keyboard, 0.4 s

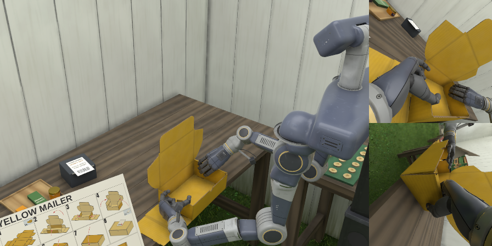R 97 1063 1431, -53 78 35, -57 -2 -82, 3, tips 14 40 122, 22 58 123, 4 58 124, -12 58 121, -28 59 109. L -22 1024 1230, 42 5 91, 91 -4 -42, 51, tips 15 0 122, 15 -89 125, 6 -44 75, -10 -40 66, -22 -39 60. Base. Camera 1904, 0 50 87, 100 0 0

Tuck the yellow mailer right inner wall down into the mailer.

R> d1 f19 i1 j1 x3 thumb -1 4 -5 index 0 1 1 middle 0 5 3 little 0 1 0 L> z5
